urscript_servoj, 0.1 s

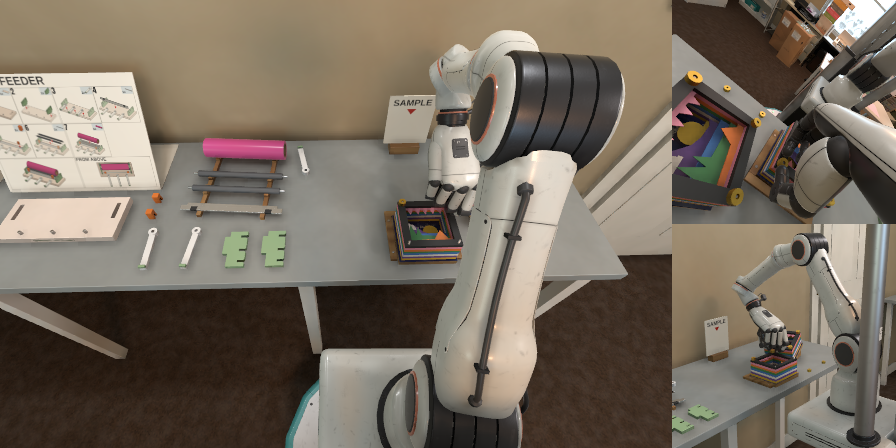R joints 8 30 89 -47 118 127, 517 -117 859, 1 2 -100, -99 -10 -2, 7, tips 24 47 155, 25 87 156, 9 62 102, -14 56 89, -31 56 81. Torso joints 417. Base. Head 0 54. Camera 15 156 1473, 58 0 -81, 0 -100 0
servoj([0.1475, 0.5300, 1.5583, -0.8253, 2.0530, 2.2251])
rq_move(243)
set_thumb([0.024, 0.047, 0.155])
set_index([0.025, 0.087, 0.156])
set_middle([0.009, 0.062, 0.102])
set_ring([-0.014, 0.056, 0.089])
set_little([-0.031, 0.056, 0.081])
set_torso([0.417])
set_base([0.000, 0.000, 0.0000])
set_head([-0.0014, 0.9487])

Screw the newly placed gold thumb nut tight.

servoj([0.0429, 0.4376, 1.7028, -0.9667, 1.8724, 2.0102])
rq_move(242)
set_index([0.025, 0.086, 0.156])
set_middle([0.009, 0.062, 0.105])
set_ring([-0.014, 0.056, 0.092])
set_little([-0.030, 0.055, 0.084])
set_base([0.000, 0.000, 0.0002])
